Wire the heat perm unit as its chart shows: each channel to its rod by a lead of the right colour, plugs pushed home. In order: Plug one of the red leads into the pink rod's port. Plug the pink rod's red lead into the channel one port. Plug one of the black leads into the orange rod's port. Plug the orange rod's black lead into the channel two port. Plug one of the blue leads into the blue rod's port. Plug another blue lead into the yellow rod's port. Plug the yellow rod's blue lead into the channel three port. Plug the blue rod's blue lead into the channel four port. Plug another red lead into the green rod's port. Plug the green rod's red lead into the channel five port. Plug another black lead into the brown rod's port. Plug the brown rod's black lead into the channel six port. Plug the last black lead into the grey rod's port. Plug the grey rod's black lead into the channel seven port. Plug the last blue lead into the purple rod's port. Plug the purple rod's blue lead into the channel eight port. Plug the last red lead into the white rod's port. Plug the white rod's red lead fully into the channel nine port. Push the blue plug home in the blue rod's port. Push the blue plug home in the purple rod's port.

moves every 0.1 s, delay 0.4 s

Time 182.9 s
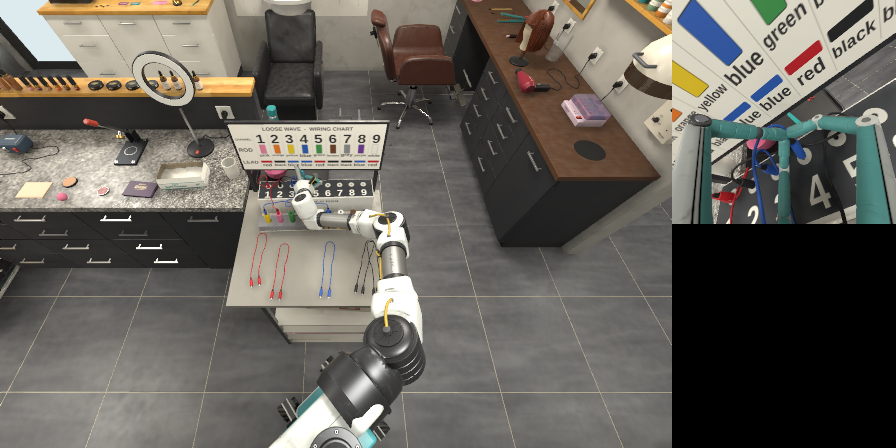C558 R461749477490541591538586465000t500500667i507505667m493504667e539689363 E458557

R499502502
R498503501
R499504500
R498503498500500501500
R497502494500500502500t500507496i493495495m508495496
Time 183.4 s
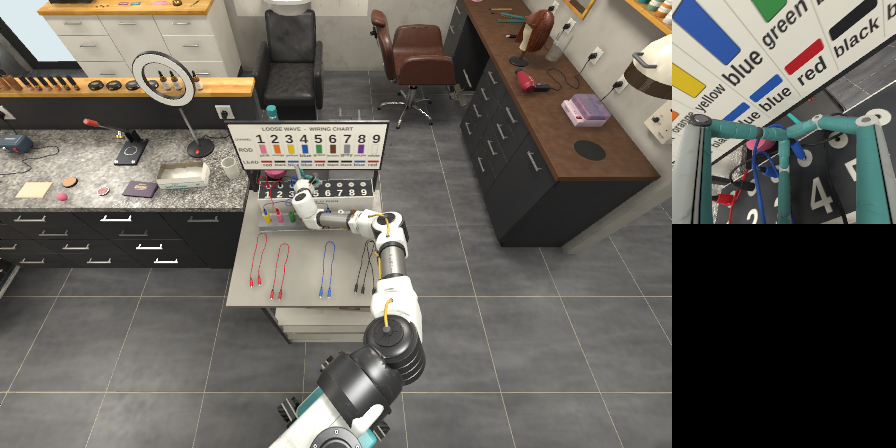C558 R461750478490541591538586465000t500500667i507505667m493504667e538689363 E458557

R496501492500501503500t500509495i491494494m509494495
R496500492500501503500t500510493i489493492m511493493
R496500492500502503500t500511493i488492492m513493492
R496500492500502504500t500513491i486492490m514492490
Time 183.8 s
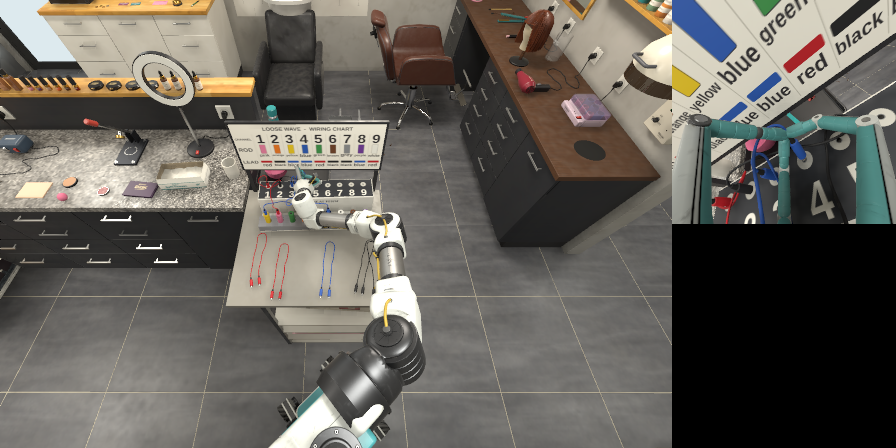C558 R460751479490541591538586465000t500499667i507505667m493504667e537690363 E458557

R496501492500502504500t500514490i485491489m515491489
R496503492500501504500t500514491
R497506494m515491490
R499510495
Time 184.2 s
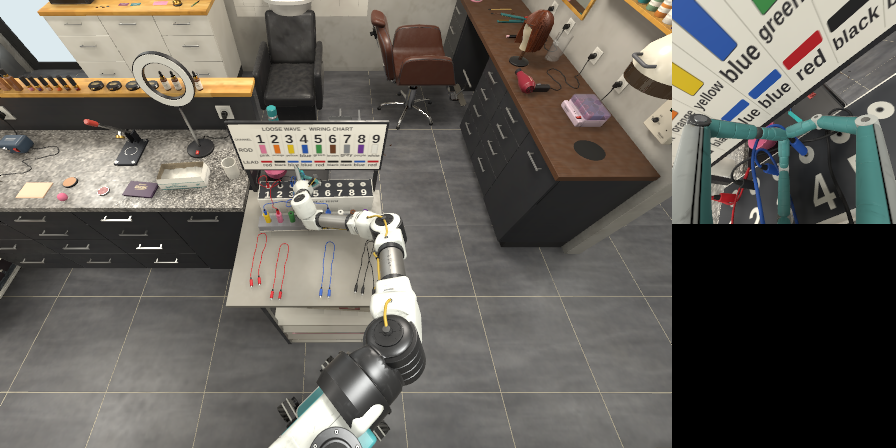C558 R459751478490541591534587465000t500499667i507504667m494504667e537691363 E458557

R500514497
R501518498
R501519498
R501519498
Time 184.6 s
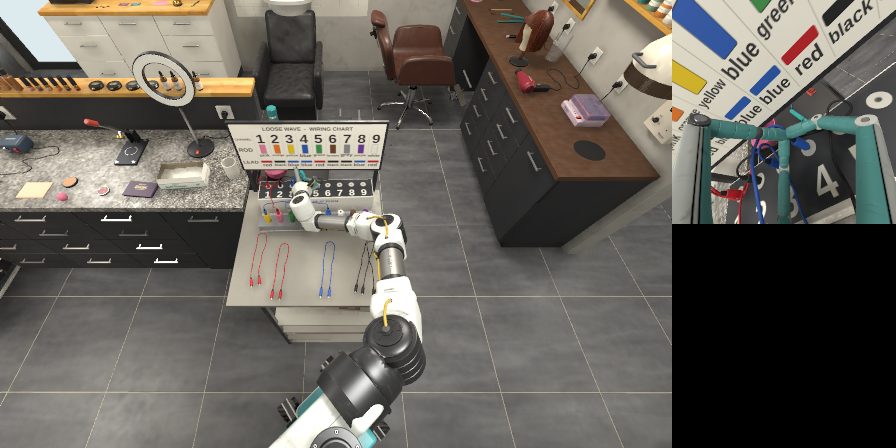C557 R458751476490540591530588464000t500500666i506504666m494504666e537691363 E458557

hold
R500514497
R499511497
R499508498
